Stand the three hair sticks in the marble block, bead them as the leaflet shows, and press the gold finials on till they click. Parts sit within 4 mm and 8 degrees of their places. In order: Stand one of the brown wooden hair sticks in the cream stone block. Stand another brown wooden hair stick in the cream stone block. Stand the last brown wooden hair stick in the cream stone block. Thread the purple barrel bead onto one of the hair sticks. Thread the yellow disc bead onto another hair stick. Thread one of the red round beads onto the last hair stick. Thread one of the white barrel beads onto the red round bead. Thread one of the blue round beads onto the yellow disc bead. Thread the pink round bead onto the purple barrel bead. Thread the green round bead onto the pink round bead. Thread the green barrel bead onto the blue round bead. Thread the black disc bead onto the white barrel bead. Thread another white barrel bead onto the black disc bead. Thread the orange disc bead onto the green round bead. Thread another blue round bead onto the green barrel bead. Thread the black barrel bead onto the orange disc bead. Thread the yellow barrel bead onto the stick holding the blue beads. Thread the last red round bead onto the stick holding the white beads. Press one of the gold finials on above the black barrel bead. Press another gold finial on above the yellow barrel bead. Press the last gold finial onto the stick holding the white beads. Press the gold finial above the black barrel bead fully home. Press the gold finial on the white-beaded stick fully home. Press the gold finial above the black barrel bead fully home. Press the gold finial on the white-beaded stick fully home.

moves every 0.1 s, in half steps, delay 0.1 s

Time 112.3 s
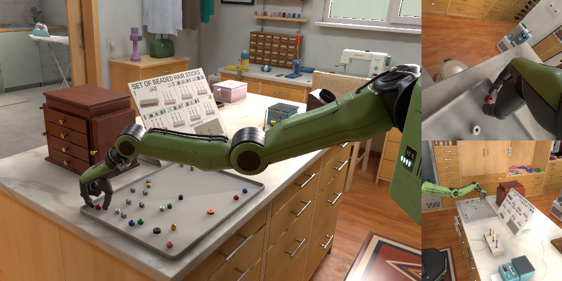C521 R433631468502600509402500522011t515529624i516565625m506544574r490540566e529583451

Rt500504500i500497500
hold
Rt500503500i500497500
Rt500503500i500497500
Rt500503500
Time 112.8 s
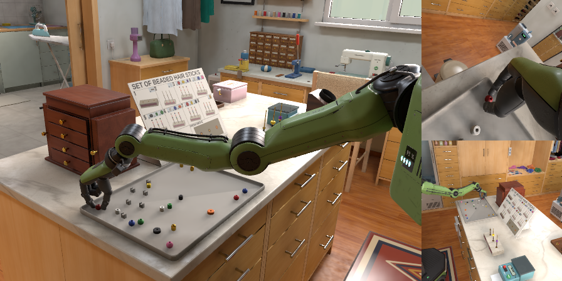C521 R433631468502600509402500522004t515533624i516561625m506544574r490540566e529583451

Rt500499500i500501500
Rt500503499i500497499m500500499r500500499
R498500499t500506498i501494498m500500497r500500497
R498480499500502500500
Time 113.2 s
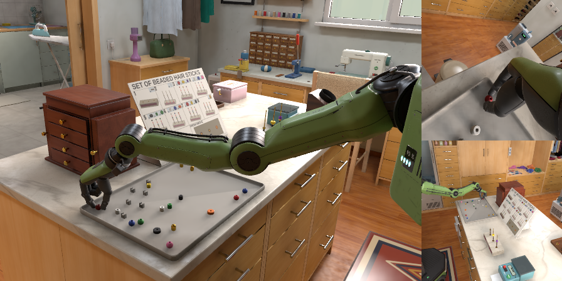C521 R433631468502600508402500522003t515534624i516560625m507544573r490540565e529583451

R502458504500504500500m500500497r500500497
R514440524497514498500m500500497r500500497
R528434548494526494500m500500497
R542438572493532492500m500500497r500500497
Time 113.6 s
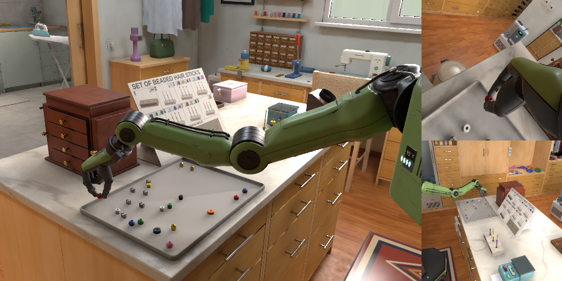C521 R436620473504600506405502531003t515534624i516560625m507544569r490540561e529582455

R551446584496534491500m500500497
R559454591498536492500
R561454590499536493500t501505499m500500497r500501498
R564454589500536496500
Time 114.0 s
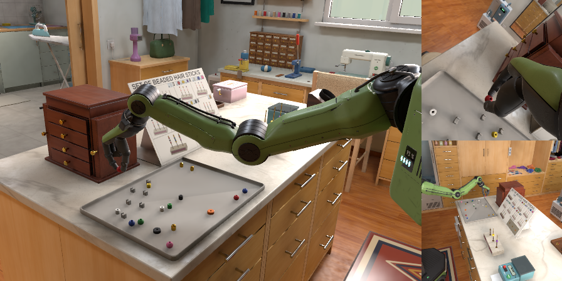C521 R447609491510599501416508554003t515534624i516560625m507544566r490541559e532581465

R565454588500536496500
R568456587502536497500
R568456587503536499500
R570456583504536500500
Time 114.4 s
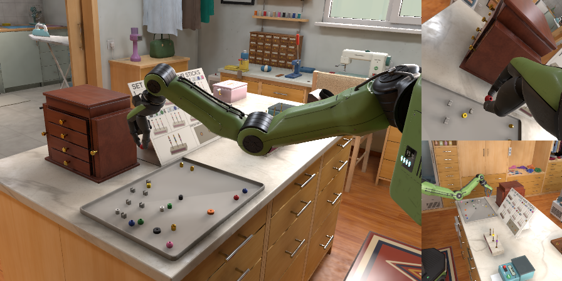C521 R461599509512599499433508574003t515534624i516560625m507544564r490541557e537579476

R571454582506536501500
R570454579507534504500
R567458573509532505500
R555468557507526504500
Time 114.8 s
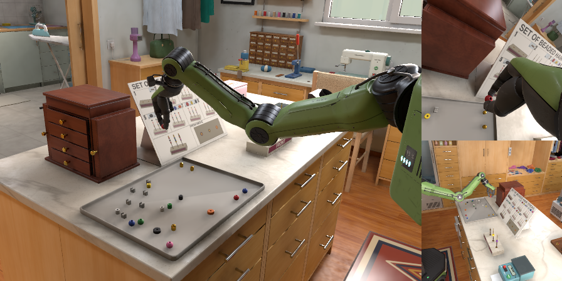C521 R474589525509600501454503589003t515534624i516560625m507544564r490541557e544577487

R540478539506518501500
R521490519
R509498505
hold
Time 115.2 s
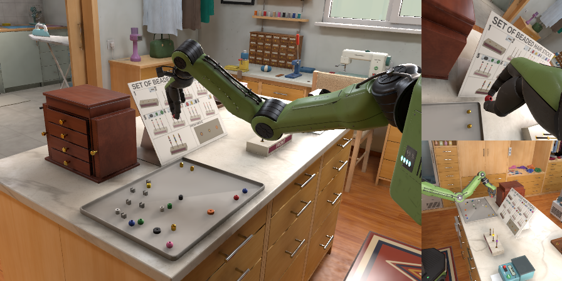C521 R479585531508600503461500592003t515534624i516560625m507544564r490541557e547576491

hold
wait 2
B500500497
B500500486
B500500471
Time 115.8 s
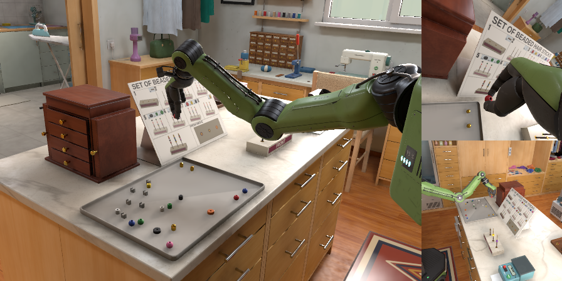C521 R480585531508600503461500592003t515534624i516560625m507544564r490541557e548576492

R505502503500502500500t501506498m500501500r499501500 B500500455
R504502505 B500500442
R503502504 B500500433
R502502501 B500500428
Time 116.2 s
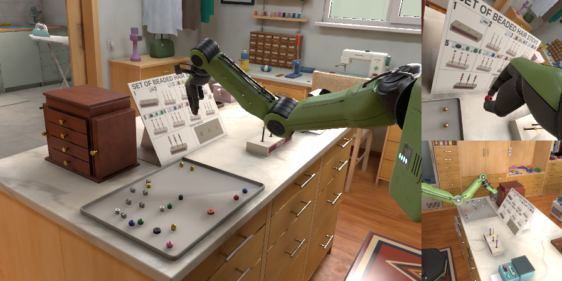C521 R501585550509600502475500597003t515535624i516560625m507545564r489542557e565576502

B500500425
B500500426
B500500431
B500500440
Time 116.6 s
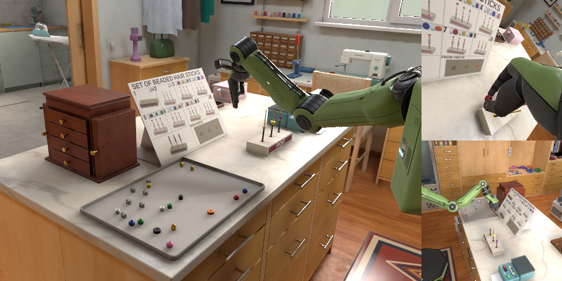C521 R537585573509600500497500600003t515535624i516560625m507545564r489542557e589576512

B500500452
B500500466
R498502498 B500500482
R498502498
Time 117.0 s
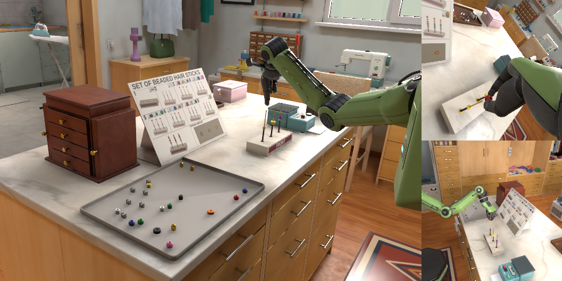C521 R561585582509600499509500600003t515535624i516560625m507545564r489542557e602575515

R496502496
hold
R502502498500500500500
hold
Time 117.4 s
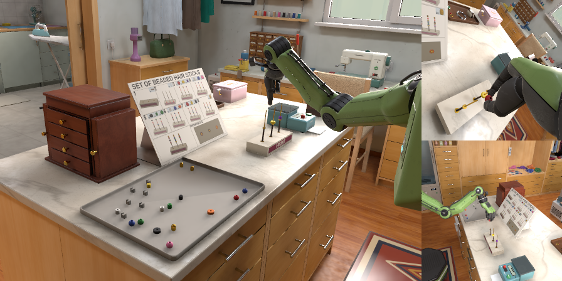C521 R561585582509600499509500600003t515535624i516560625m507545564r489542557e602576515

R502502500
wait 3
R502502500
R502504500
hold
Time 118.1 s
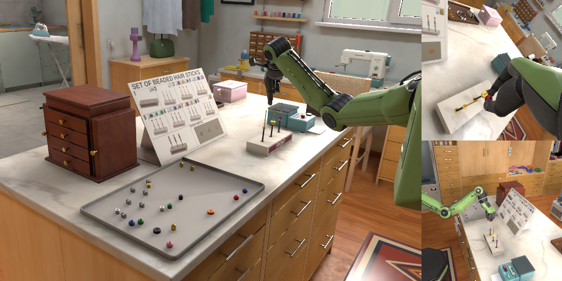C521 R561585582509600499509500600003t515535624i516560625m507545564r489542557e602576515

R502502500
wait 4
R502502498
R504504498
hold
R502502500500500500500
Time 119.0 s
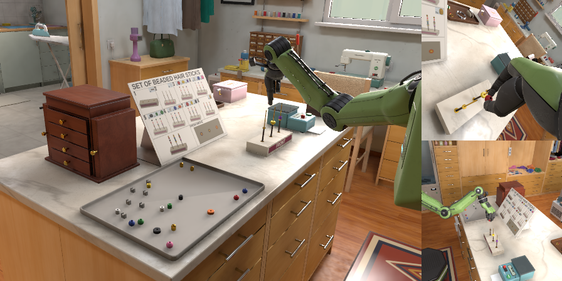C521 R562586582509600499510500600003t515535624i516560625m507545564r489542557e602576515

hold
Rt502505499
hold
hold
hold
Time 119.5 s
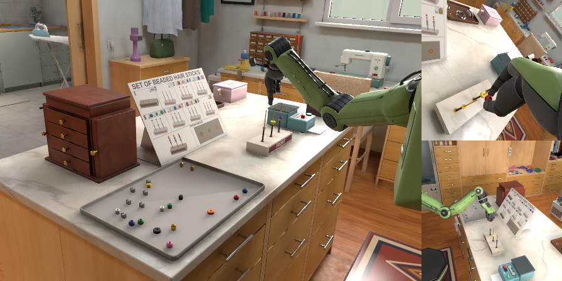C521 R562585582509600499510500600003t517534624i516560625m507545564r489542557e602576515

hold
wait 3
R488516500500496500500
R478526499500492500500
R482526500
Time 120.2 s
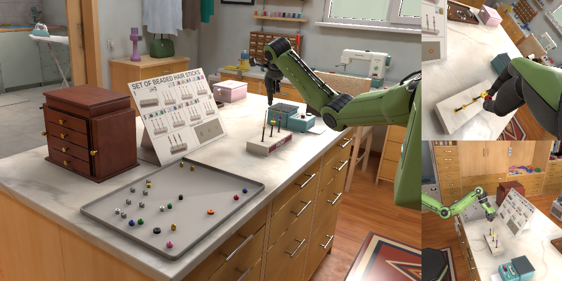C521 R560587582509600499508500600003t517535624i516560625m507545564r489542557e601577514

R494520500
R500518500
R502516500
R500510498t499505498
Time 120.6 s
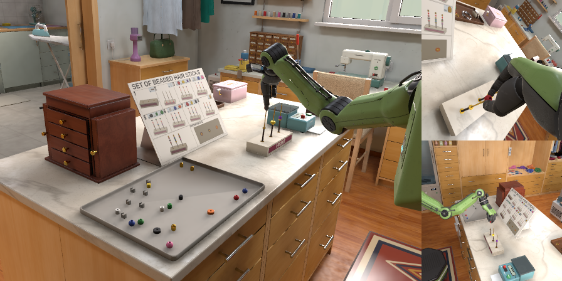C521 R558591582509600499506500600003t517535624i516560625m507545564r489542557e601578513

R500506498
hold
hold
hold
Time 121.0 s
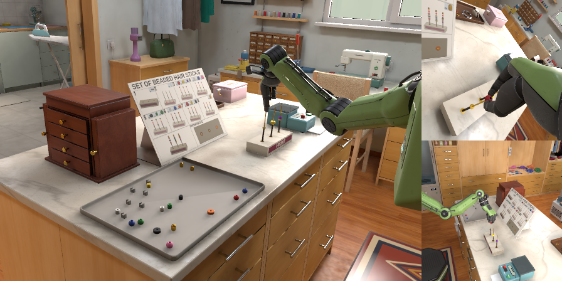C521 R558592582509600499506500600003t515534624i516560625m507545564r489542557e601578513

R500520500500502500500
R500540500500504500500
R500556500500504500500
R500558500500504500500
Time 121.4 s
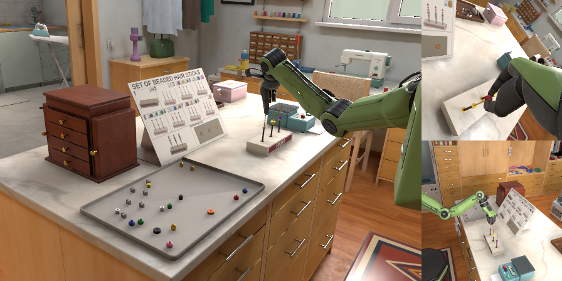C521 R558597582509600499508500600003t515534624i516560625m507545564r489542557e602581512

R498552498
R498542498
R498526500
R500512500t500501500i500499500
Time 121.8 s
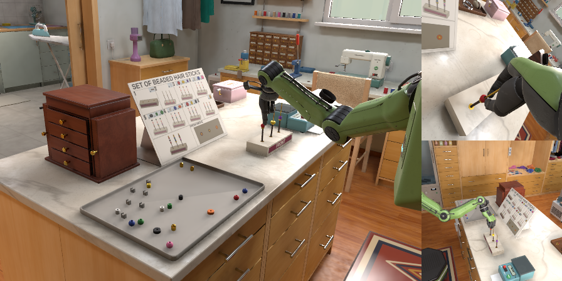C521 R558607582509600499509500600000t516539622i517556623m507545564r489542557e603584511

Rt501500500
Rt501501500
hold
Rt500501500
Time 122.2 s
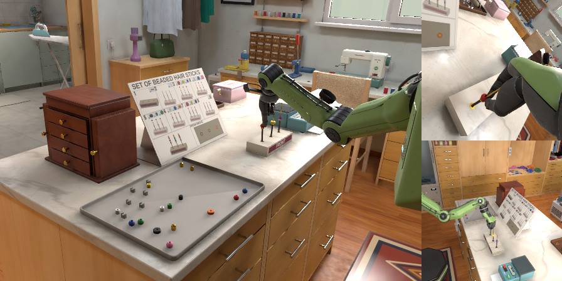C521 R558607582509600499509500600000t515539622i517556624m507545564r489542557e603584511

R498502500t500499500i500501500
R498500500t500498500i500503500
R498496500t500496500i500504500
R500486500
R500474500t500496500m500500501r500499501
R500454500500498500500t500495501i499503501m500499505r500499505
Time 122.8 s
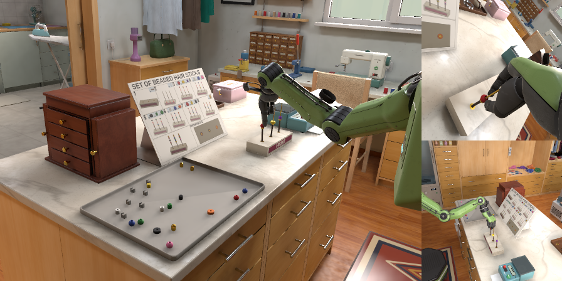C521 R558605582509600499509500600002t515535622i517560624m507545564r489542557e603583511

R500440500500496500500t500495501i499504501m500500504r500499505
R500432500500494500500t500496501i499504501m499499506r501499506
R502434498500492500500t500497501i499503501m499499505
R502444498500494500500r500499503
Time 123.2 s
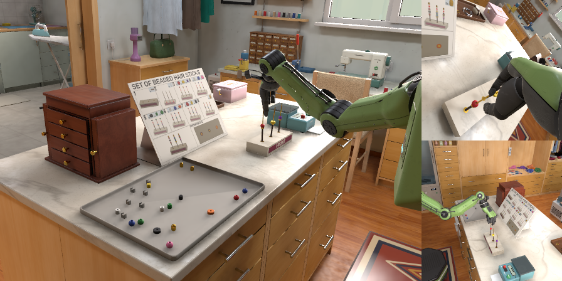C521 R558592582509600499506500600009t515530623i516564625m506544570r490541564e601577513

R502460498500494500500m500500502
R502480500m500501502r500500501
hold
hold
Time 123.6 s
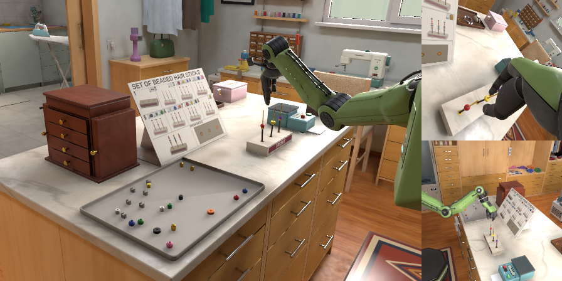C521 R558584582509600500503500600011t515528624i515566626m506543573r490540566e600575514

hold
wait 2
Rt500496501i499506501
Rt500484502i499519502
Rt500470501i499530500
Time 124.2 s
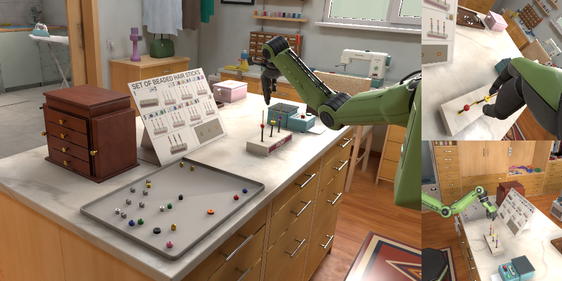C521 R558585582509600499503500600020t514523625i514573627m506544574r490540566e600575514

Rt501469499i501529498
Rt501475497i501521496
hold
hold
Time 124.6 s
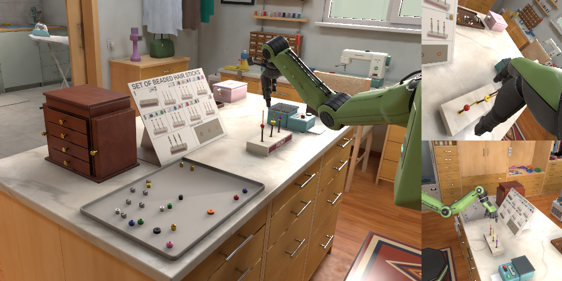C521 R558585582509600499503500600069t515490624i515604624m506544574r490540566e600575514

hold
hold
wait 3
R486508484498494498500t500506501i500487502
R469516469494488496500t500511501i500482497
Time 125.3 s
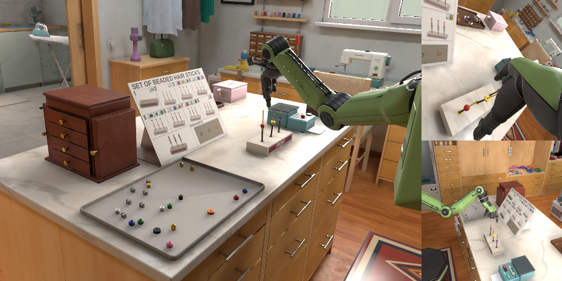C521 R557585581510600499501501600069t515489623i515602624m506544574r490540566e599575514

R451526451490480494500t500514500i500484495
R438530436490474494500t499512496i500487485
R430534428490468494500t500511491i501489486
R430534424488466494500t500512484i501490490
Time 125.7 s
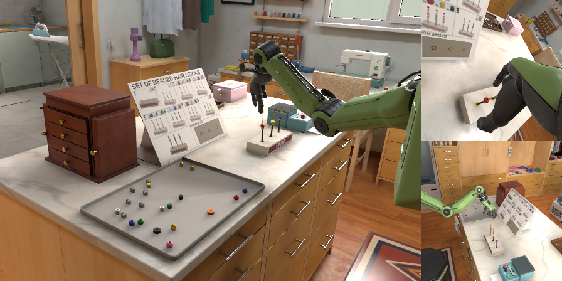C521 R545591569515599495483508598040t515507620i515579611m506544574r490540566e592580509

R430534422488466494500t501511486i502490496
R430534420490468496500t501511491i502489499
R430534420490466498500t501510497i501495500
R430532420492466498500t501511499i500495500
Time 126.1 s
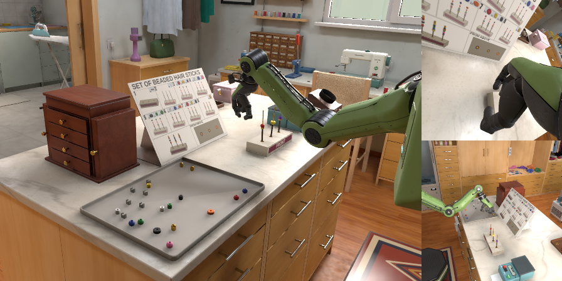C521 R531598552520598492461516591020t517521607i518567608m506544574r490540566e584586501

R430532418492466500500t500500499i500499499m500500499r500500499
R430530416492466502500t500497500i500498500m500499500r500500501
R432530414494466502500t500501500r500500501
R434530414494466502500t500503500m500500501
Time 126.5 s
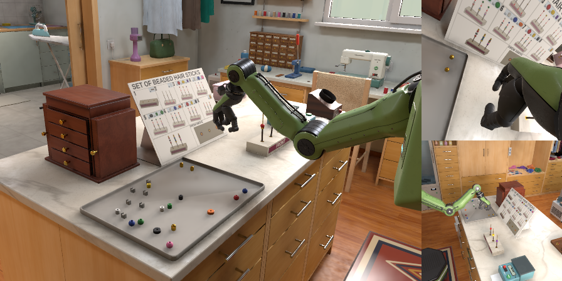C521 R517604535522597492439520577017t517523607i518566608m506543574r490540566e577591491

R434530414494466504500t501504500
R434530412496468506500t500501500i500498500r500500499
R438530410496468508500t500503499i500496499m500500498r500500498
R438528410496468508500t500501500i500499500m500500499r500500499
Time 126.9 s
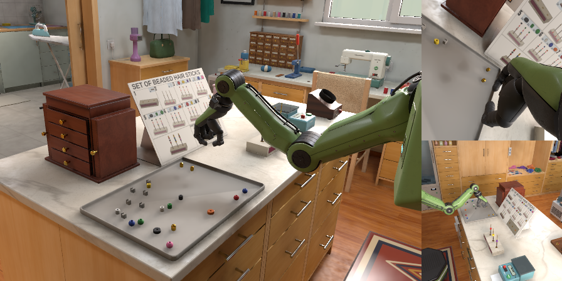C521 R504610517520598494422520559012t517527606i518564608m506543574r490540566e571596479

R438526410496468508500t500503499i500498499m500500499r500500499
R440528408498470510500t500501500i500502500m500500501r500500501
R442530408498470512500
R444530406498470512500
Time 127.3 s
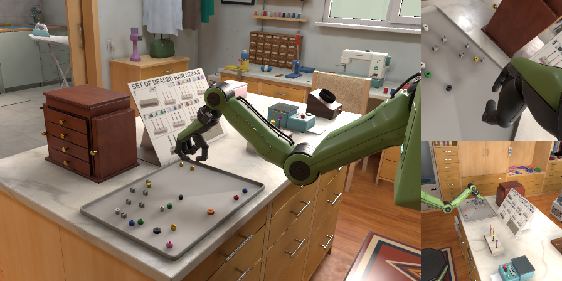C521 R492615498515599496410515540010t517529606i518565607m506543574r490540566e566599467

R445530406498470514500
R446532409500472514500
R450536413500474514500
R456538421502476514500
